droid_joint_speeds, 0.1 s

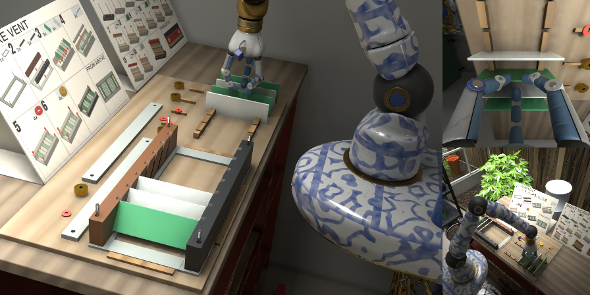R joints 9 30 -32 109 22 47 -23, 419 -247 83, 0 0 -100, 87 -50 0, 22, tips 0 -19 146, 17 10 147, -16 9 147. Torso joints 537. Camera 147 1092 707, 19 -84 -51, -96 -28 9

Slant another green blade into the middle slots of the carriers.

[0.01, 0.04, 0.03, 0.03, 0.03, -0.07, -0.02, 0.84, 0.000, 0.000, 0.000, 0.000, 0.000, 0.000, 0.000, 0.000, 0.000, -0.001]
